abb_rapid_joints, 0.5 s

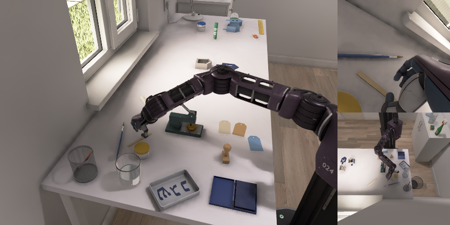R joints 100 70 -109 75 58 -78 89, 491 -551 27, 0 0 -100, 19 -98 0, 15, tips 14 20 91, 14 58 92, 5 37 63, -8 34 56, -18 33 50. Torso joints 469. Camera 788 198 737, -40 -69 -60, -87 50 -1
MoveAbsJ [99.6,70.4,-108.8,74.7,58.2,-78.4,89.0], vmax, fine, tool0;
g_MoveTo 14.8;
Set_thumb [14.0,20.2,90.5];
Set_index [14.4,58.2,91.6];
Set_middle [5.4,36.9,62.6];
Set_ring [-8.3,33.7,55.7];
Set_little [-18.1,32.5,50.3];
Set_torso [468.6];

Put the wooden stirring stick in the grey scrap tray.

MoveAbsJ [96.0,69.8,-109.1,73.9,57.9,-75.5,91.5], vmax, fine, tool0;
Set_thumb [14.1,19.9,90.6];
Set_index [14.2,59.0,91.6];
Set_middle [5.5,36.9,62.8];
Set_ring [-8.4,34.0,55.6];
Set_little [-17.9,32.9,50.4];
